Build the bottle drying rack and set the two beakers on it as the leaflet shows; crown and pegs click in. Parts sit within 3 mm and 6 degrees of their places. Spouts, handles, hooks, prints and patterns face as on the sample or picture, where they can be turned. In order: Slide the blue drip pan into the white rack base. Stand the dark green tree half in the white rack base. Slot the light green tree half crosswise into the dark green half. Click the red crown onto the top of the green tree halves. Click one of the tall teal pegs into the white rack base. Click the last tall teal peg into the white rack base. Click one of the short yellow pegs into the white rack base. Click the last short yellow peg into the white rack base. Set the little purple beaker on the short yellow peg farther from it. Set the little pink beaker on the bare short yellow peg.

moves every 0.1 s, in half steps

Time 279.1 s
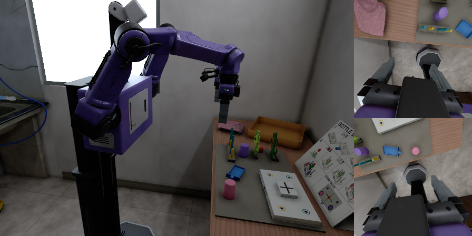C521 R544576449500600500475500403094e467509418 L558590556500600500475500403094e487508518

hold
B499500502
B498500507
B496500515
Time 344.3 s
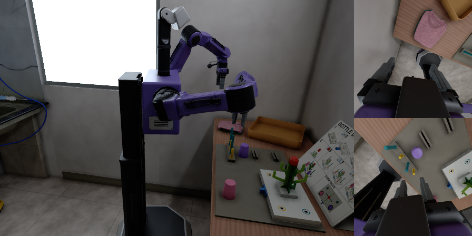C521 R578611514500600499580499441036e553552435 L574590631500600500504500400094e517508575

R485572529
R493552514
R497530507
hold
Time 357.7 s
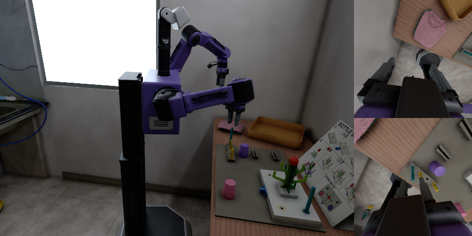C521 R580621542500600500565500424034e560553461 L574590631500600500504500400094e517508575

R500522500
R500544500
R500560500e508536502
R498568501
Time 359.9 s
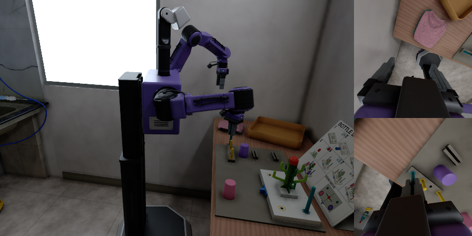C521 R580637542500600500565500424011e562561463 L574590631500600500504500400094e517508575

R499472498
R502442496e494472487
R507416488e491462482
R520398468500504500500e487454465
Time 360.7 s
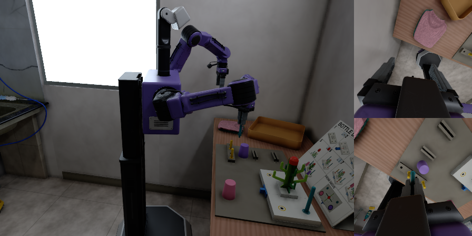C521 R589614527500600501561500421011e558551451 L574590631500600500504500400094e517508575

R593472350498520501500e475504411
R597486348498522501500e474508419
R596494347500522500500e476516427
R596498347500522500500e478520438
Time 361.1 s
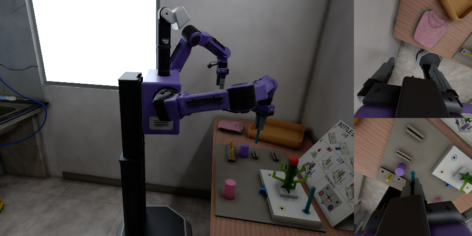C521 R605611503500600501551501414011e554552438 L574590631500600500504500400094e517508575

R596502347499522498500e480520448
R596510347497522499500e488526463
R595518349497522499500
R587534362497518499500
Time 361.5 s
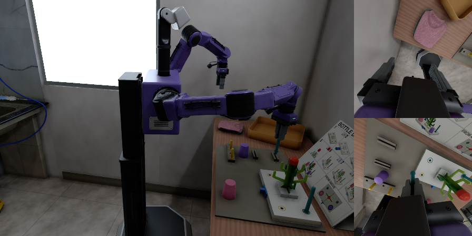C521 R620613479499600500541500409011e552556431 L574590631500600500504500400094e517508575

R575548381499514498500
R556562411
R539566439499506498500
R523558466e506534501
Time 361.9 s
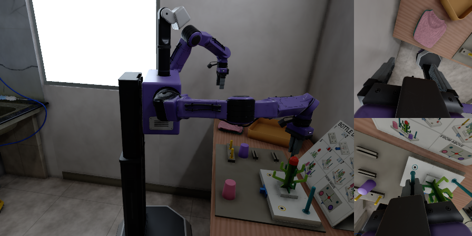C521 R629622465499600500536500407011e553561430 L574590631500600500504500400094e517508575

R511546483
hold
hold
R500504500
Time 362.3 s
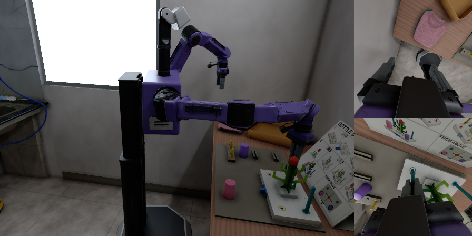C521 R630627464500600500535500406011e553564430 L574590631500600500504500400094e517508575

hold
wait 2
R500508500
R498516501
R498520501
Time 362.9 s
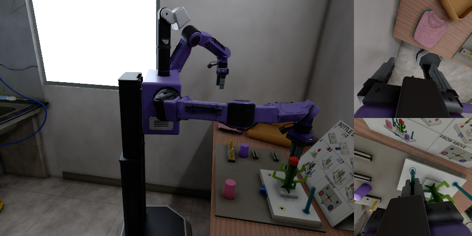C521 R630628464500600500535500406011e553565430 L574590631500600500504500400094e517508575

R498520501
R500516500
R500512500
R500508500
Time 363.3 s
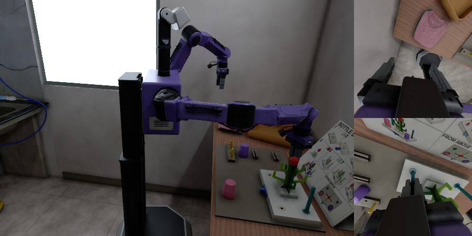C521 R629631464500600500535500406011e553566430 L574590631500600500504500400094e517508575

R500508500
R500510500
R500512500
R500514500
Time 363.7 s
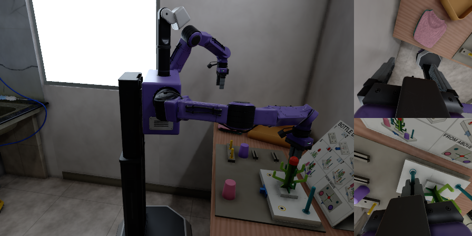C521 R630632464500600500535500406011e554566430 L574590631500600500504500400094e517508575

R499516498
hold
hold
hold
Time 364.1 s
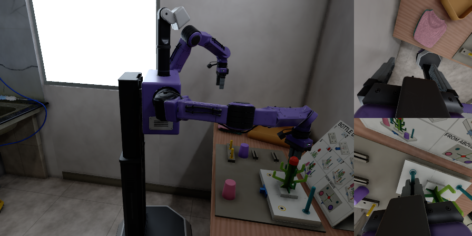C521 R629633464500600500535500406011e554567430 L574590631500600500504500400094e517508575

hold
R502518499
R502530499
R503538498
R502542496
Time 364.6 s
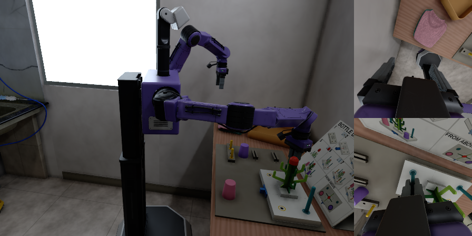C521 R629635464501600500535500406011e554567431 L573590631500600500504500400094e517508575

R502534496501500502500
hold
R501524497
R501514497
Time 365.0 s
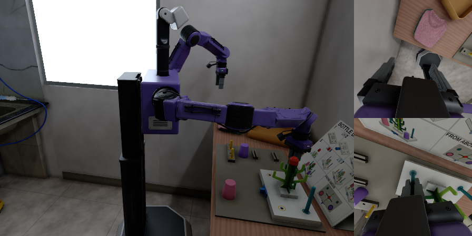C521 R629635464501600500535500406011e554568431 L573590631500600500504500400094e517508575

R499506498e496504493
R499500498e501504497
hold
hold
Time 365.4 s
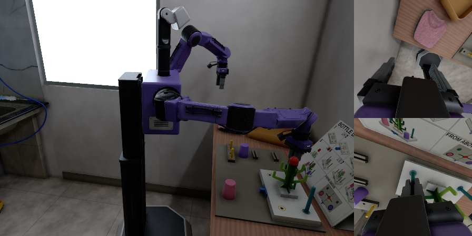C521 R630635464500600500535500406011e554568430 L574590631500600500504500400094e517508575

hold
hold
R499498498
R499496498
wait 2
R498498501498500501517
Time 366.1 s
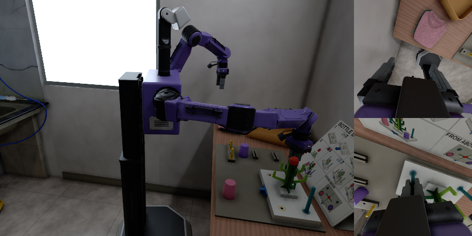C521 R630635464500600501535501406014e553568430 L574590631500600500504500400094e517508575

hold
hold
R500498500
R500488500
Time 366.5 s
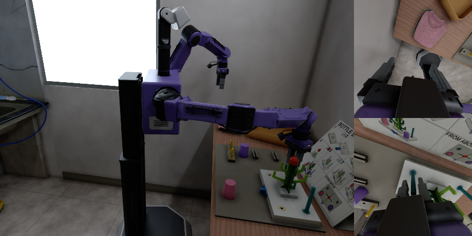C521 R629634464500600500535500406028e554568430 L574590631500600500504500400094e517508575

R500472500
R498446501
R493426504
R476422518e486466485
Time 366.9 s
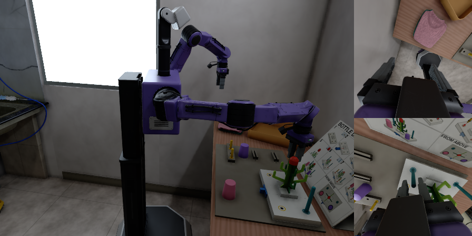C521 R629626464500600500535500406028e553564430 L574590631500600500504500400094e517508575

R452432536500500500503
R421452561
R392470583500500500506
R370486597e471474466
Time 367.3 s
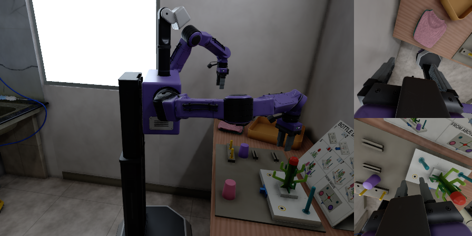C521 R617618474500600500535500406034e550559425 L574590631500600500504500400094e517508575

R358494605e476478475
R356498609e484480487
R354500610e493476500
R356510609e502480511
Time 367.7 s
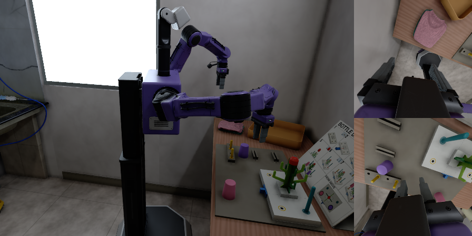C521 R595618491501600500535499406034e546555422 L574590631500600500504500400094e517508575

R362520603501500502503
R381540588
R405560570
R437576546
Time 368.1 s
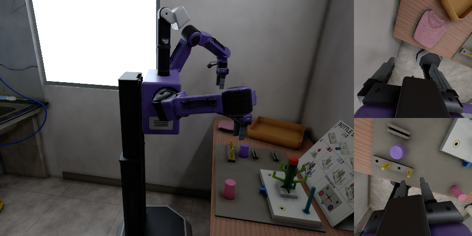C521 R577624504501600499535499406037e548553426 L574590631500600500504500400094e517508575

R464580526e521534517
R486566512e515536509
R495548503
R498528501
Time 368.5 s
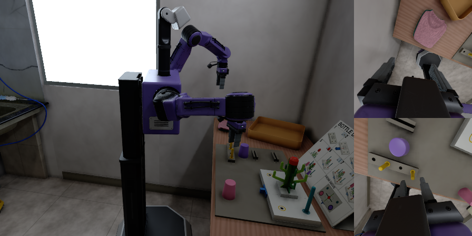C521 R574634506500600500535500406037e551557428 L574590631500600500504500400094e517508575

hold
hold
hold
hold
R500510500500500500493
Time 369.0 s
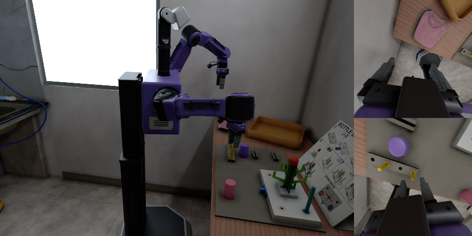C521 R574635506500600500535500406037e551558428 L574590631500600500504500400094e517508575

R500524500
R500544500
R500556500
R499554498e508530505
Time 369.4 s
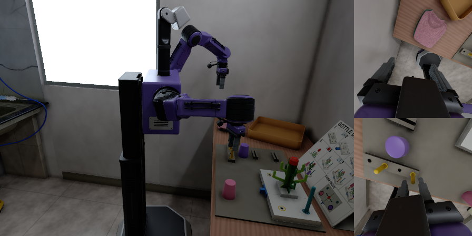C521 R574641506500600500535500406030e552561429 L574590631500600500504500400094e517508575

R500542500e506528501
Re503518501
hold
R500504500
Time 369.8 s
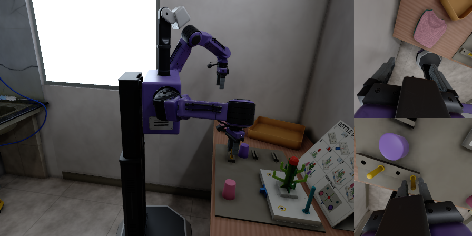C521 R574646506500600500535500406030e553564430 L574590631500600500504500400094e517508575

hold
R500500500500500500470
hold
hold
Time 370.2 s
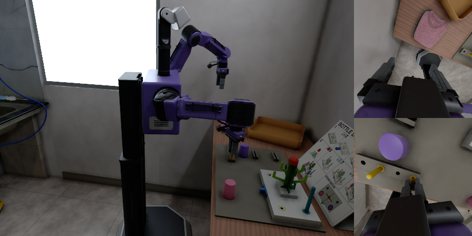C521 R574646506500600500535500406011e553564430 L574590631500600500504500400094e517508575

hold
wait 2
R500488500
R499474498
R498446494
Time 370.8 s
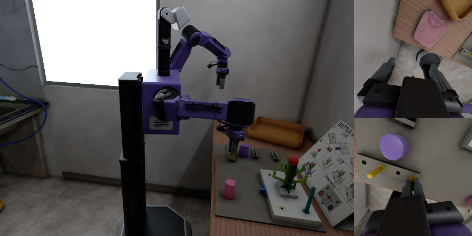C521 R574645506500600500535500406011e553563429 L574590631500600500504500400094e517508575

R497426485e480464477
R498418453e461466451
R498424417e440474427
R498442377e413494397
